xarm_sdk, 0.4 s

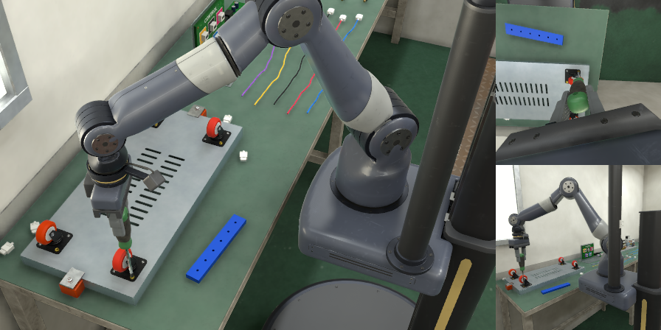R 439 354 178, 0 0 -100, -34 94 0, 31. Base. Camera -57 944 1049, 27 -66 -70, -92 -39 0
arm.set_servo_cartesian([439.1, 354.0, 177.6, -179.9, 0.0, -160.3])
arm.set_gripper_position(238)
base.move(0.0, 0.0, 0.0)

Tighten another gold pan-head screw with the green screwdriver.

arm.set_servo_cartesian([438.6, 355.3, 176.8, -179.8, 0.1, -214.3])
arm.set_gripper_position(164)
